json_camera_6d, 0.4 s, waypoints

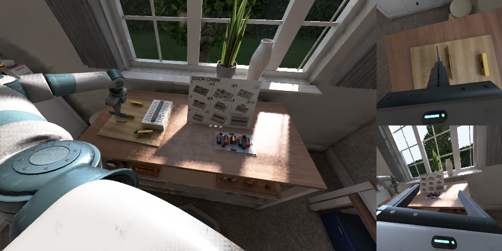R 499 293 193, -17 -70 69, 91 15 38, 128. L -448 -84 795, -39 53 75, 22 -74 64, 2. Base. Head 30 50. Camera 651, 0 -65 -76
{"right": {"position": [0.499, 0.293, 0.193], "rotation": [0.367, -0.696, -0.617, 0.914, 0.148, 0.377], "gripper": 0.128}, "left": {"position": [-0.448, -0.084, 0.795], "rotation": [-0.894, -0.413, -0.172, 0.218, -0.739, 0.637], "gripper": 0.002}, "base": [0.000, 0.000, 0.000], "head": [0.516, 0.865]}

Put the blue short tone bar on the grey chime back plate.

{"right": {"position": [0.499, 0.293, 0.192], "rotation": [0.367, -0.695, -0.618, 0.914, 0.148, 0.377], "gripper": 0.128}, "left": {"position": [-0.337, -0.087, 0.744], "rotation": [-0.730, -0.646, 0.224, 0.627, -0.502, 0.595], "gripper": 0.000}, "base": [0.000, 0.000, 0.000], "head": [0.514, 0.865]}
